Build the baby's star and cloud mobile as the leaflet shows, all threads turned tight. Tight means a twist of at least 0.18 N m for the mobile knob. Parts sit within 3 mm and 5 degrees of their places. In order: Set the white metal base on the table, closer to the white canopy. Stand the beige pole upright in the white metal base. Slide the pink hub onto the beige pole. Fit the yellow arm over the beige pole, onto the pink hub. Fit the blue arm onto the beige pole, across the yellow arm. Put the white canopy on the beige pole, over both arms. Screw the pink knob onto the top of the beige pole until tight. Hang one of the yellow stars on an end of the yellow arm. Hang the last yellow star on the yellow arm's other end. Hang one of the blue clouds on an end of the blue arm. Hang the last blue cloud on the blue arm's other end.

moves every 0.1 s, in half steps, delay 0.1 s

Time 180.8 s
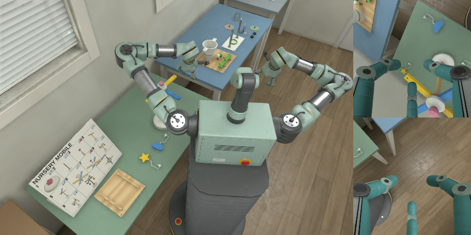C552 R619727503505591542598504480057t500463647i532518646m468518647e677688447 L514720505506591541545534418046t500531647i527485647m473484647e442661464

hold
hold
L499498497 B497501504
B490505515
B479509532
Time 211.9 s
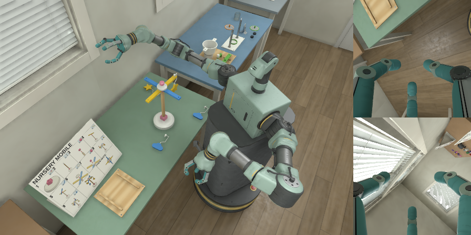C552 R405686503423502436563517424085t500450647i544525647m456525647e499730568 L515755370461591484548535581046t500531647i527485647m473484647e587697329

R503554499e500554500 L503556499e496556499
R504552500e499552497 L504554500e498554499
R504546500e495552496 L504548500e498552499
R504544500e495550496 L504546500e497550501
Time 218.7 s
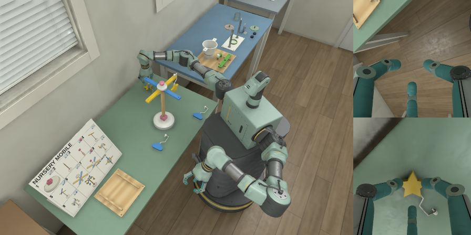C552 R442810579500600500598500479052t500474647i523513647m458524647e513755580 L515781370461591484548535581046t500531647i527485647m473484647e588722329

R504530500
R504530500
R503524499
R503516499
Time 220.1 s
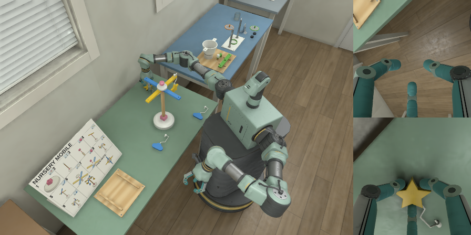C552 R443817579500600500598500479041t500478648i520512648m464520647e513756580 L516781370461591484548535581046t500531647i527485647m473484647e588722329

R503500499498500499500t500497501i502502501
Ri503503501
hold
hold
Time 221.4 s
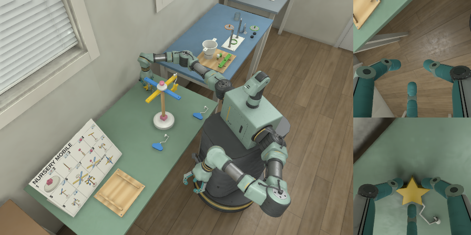C552 R443814579500600500598500479056t500469648i527516648m460523647e513756580 L515781370461591484548535581046t500531647i527485647m473484647e588722329

R502468501t500496499i504502499m501500500
R503476499m504498500
R503484499m506497500
Rm506497500
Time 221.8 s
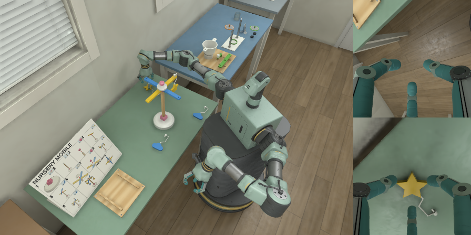C552 R443809579500600499598500479065t500463647i532519647m459523647e513755580 L515781370461591484548535581046t500531647i527485647m473484647e588722329

Rm506497500
Rm506497500
hold
Rt500509500i495497501m493504500
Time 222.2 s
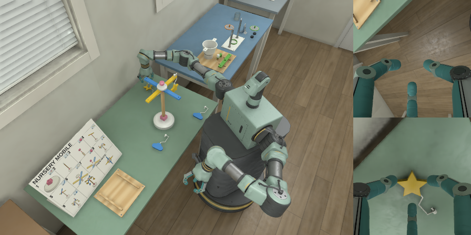C552 R443809579500600499598500479060t500463647i532519647m466520647e513755580 L515781370461591484548535581046t500531647i527485647m473484647e588722329

Rm493504500
Rt500509500i495497500m493504500
Ri494496500m496502500
Ri495497499
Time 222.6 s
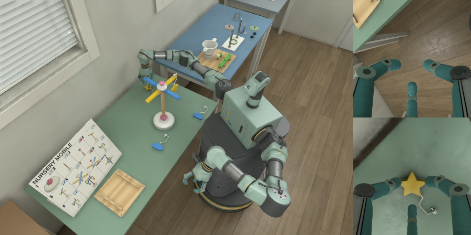C552 R443809579500600499598500479055t500472647i528516647m460523647e513755580 L515781370461591484548535581046t500531647i527485647m473484647e588722329

hold
hold
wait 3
R503502499
R503508499
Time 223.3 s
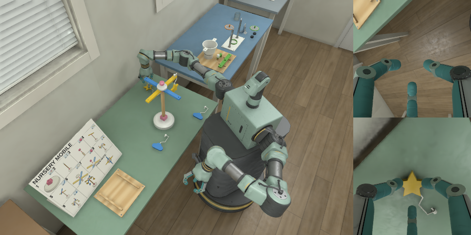C552 R443809579500600499598500479052t500473647i523514646m458524647e513755580 L515781370461591484548535581046t500531647i527485647m473484647e588722329

R503518499
R503526499
R503532499502502501500
R503532499
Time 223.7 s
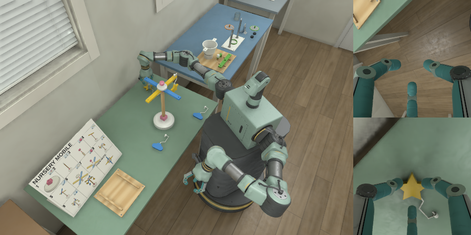C552 R443813579500600500598500479052t500473647i523514646m458524647e513756580 L515781370461591484548535581046t500531647i527485647m473484647e588722329

R503526499
R503518499
hold
hold
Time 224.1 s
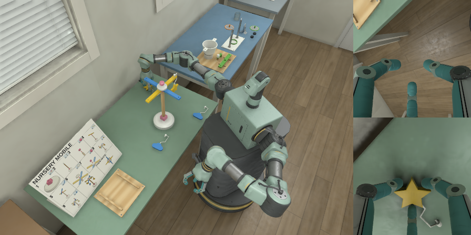C552 R443818579500600500598500478052t500473647i523513646m459524647e513757580 L516781370461591484548535581046t500531647i527485647m473484647e588722329

Rm499500500
Rm498501500
Rm497501500
Rt500506501i496498501m507496500
Rt500505502
Ri496498501
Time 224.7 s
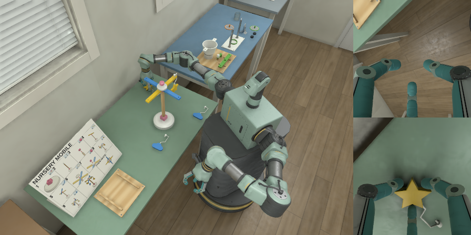C552 R442817579500600500598500478045t500476648i521512647m462522647e513757580 L516781370461591484548535581046t500531647i527485647m473484647e588722329

Rt500502500i496498501m503498500
Ri496498501
Ri496497501
Rt500501500i496498501
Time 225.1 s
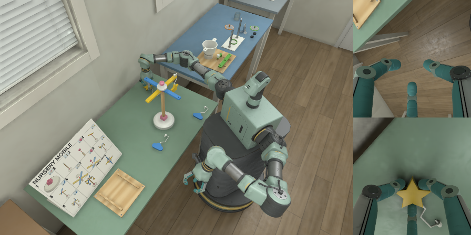C552 R443817579500600500598500478039t500478648i517510648m465520647e514756581 L516781370461591484548535581046t500531647i527485647m473484647e587722329

Rt500501500i496498500
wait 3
R501500496
R501498496t500502501
L503498499
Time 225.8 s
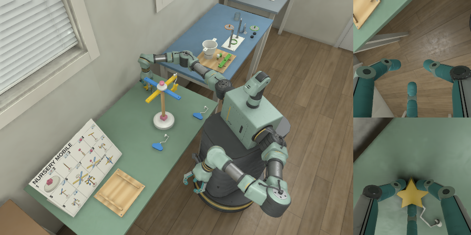C552 R443817579500600501598500478036t500479648i515508648m465520647e513757580 L516781370461591484548535581046t500531647i527485647m473484647e587722329

hold
Rm502499500
Ri498499500m503498500
Rm504497500
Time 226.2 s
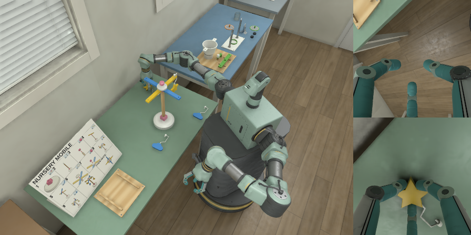C552 R443817579500600500598501478034t500481649i514508648m465520647e514756581 L516781370461591484548535581046t500531647i527485647m473484647e588722329

Rt500511497i492496497m508495499
Rt500513496i490495496m509496499
Rt500514495i489495495m510496499
Rt500516493m511496498
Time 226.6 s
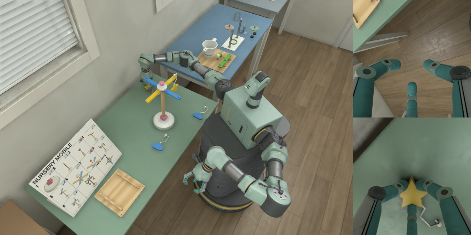C552 R443817579500600500598500478030t500484649i513508648m467520647e514756581 L516781370461591484548535581046t500531647i527485647m473484647e588722329

Rt500518491m511495498
Rt500518490i492495496m511494497
hold
hold
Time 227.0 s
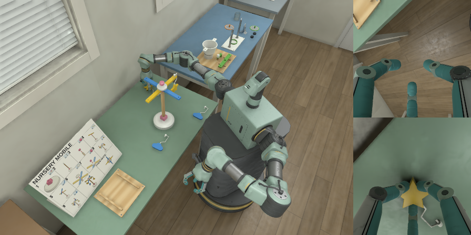C552 R443817579500600500598500478030t500487647i513510648m467522647e513756580 L516781370461591484548535581046t500531647i527485647m473484647e588722329

hold
hold
R503492499
R503482499
R501460492497500501500
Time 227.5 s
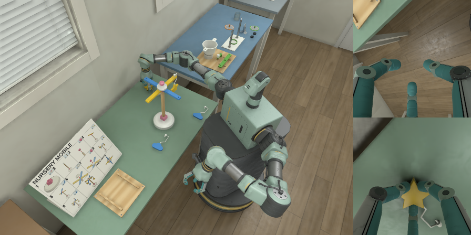C552 R443817579500600500598500478030t500488646i513511649m467522647e513756580 L516781370461591484548535581046t500531647i527485647m473484647e588722329

R500438483494502500500t500500501
R496430460485506494500t500499501
R493434438474510488500t500499501
R490444413465512485500t500504498i491496496m509494498
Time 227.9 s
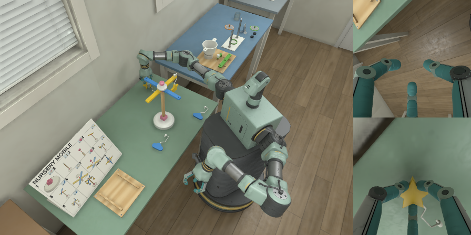C552 R442805571504599490597494475031t500484649i514508649m468520647e511755578 L516781370461591484548535581046t500531647i527485647m473484647e588722329

R492452401461514483500t500508496i491497497m507496499
R493456393460516481500t500512494i492498497
R496458392461516479500
R497460392459516478500
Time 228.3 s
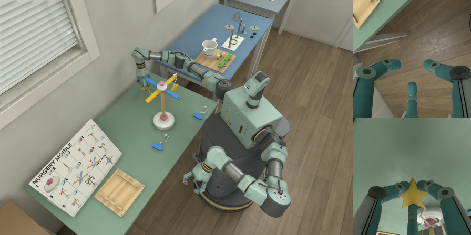C552 R441799555512594469593478470031t500487647i513511649m466521648e503754572 L516781370461591484548535581046t500531647i527485647m473484647e588722329

R501460394460516476500e466496464 Le497500501
R504460397460514476500
R506458398460514475500
R508456398460512475500
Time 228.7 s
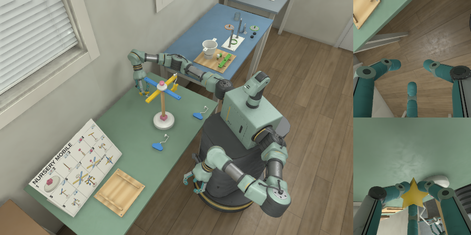C552 R441792536521582446586458470031t500487647i513511649m466521648e498754567 L516781370461591484548535581046t500531647i527485647m473484647e588722329

R511456402461512473500
R513454402463512473500
R516454406464510471500
R520452407462510471500
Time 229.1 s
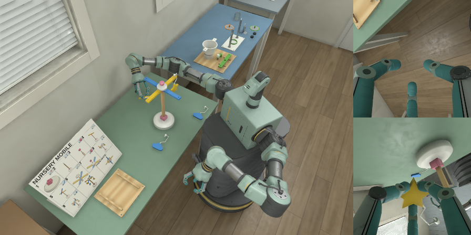C552 R443784519528563428575438476031t500487647i513511649m466521648e496758563 L516781370461591484548535581046t500531647i527485647m473484647e588721329

R521452410462508471500
R523452415462508471500
R524452419462504471500
R526454424462502469500
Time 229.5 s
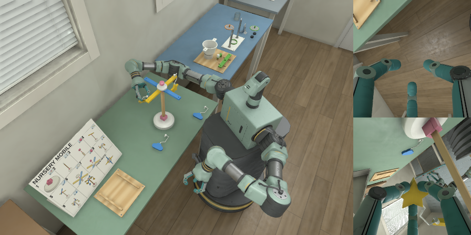C552 R446775503534540415561422488031t500487647i513511649m466521648e495764562 L516781370461591484548535581046t500531647i527485647m473484647e588721329

R527454427462500469500
R528458429462500469500
R530460430464500471500
R532464431467500475500
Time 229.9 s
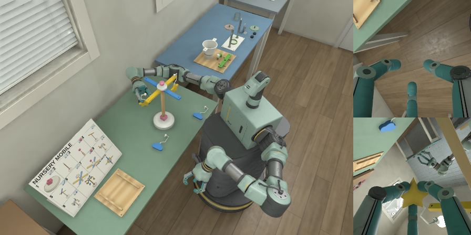C552 R451768490539513409546411507031t500487647i513511649m466521648e495771561 L516781370461591484548535581046t500531647i527485647m473484647e588721329

R534470432473498481500
R533480435483498487500
R528488442
R523492455
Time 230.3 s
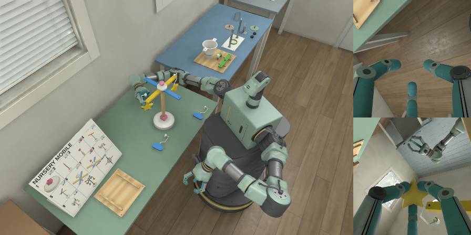C552 R456764479541499409537409518031t500487647i513511649m466521648e496776560 L516781370461591484548535581046t500531647i527485647m473484647e588721329

R516494468
R511496483
hold
hold
